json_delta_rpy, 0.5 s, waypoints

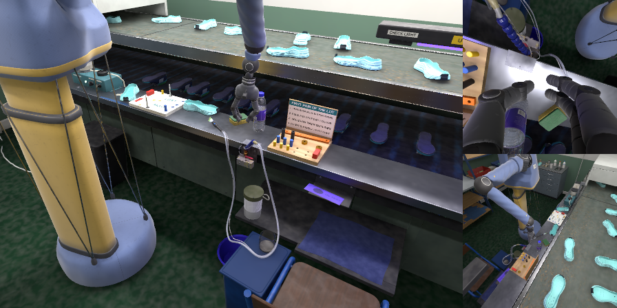R 317 -739 874, -2 8 -100, -3 100 8, 21, tips 0 -22 177, 15 21 178, -15 21 178. Base. Camera -1011 -1080 1562, 80 24 -55, 30 -96 1

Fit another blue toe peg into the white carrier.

{"arm": {"position": {"x": -3.3, "y": -140.4, "z": -10.2}, "rotation": {"roll": -0.5, "pitch": -0.2, "yaw": 14.8}, "grip": 0.13, "thumb": {"thumb_x": 0.0, "thumb_y": 0.1, "thumb_z": 0.0}, "index": {"index_x": 0.0, "index_y": 0.7, "index_z": 0.9}, "middle": {"middle_x": 0.0, "middle_y": -0.3, "middle_z": 0.1}}}
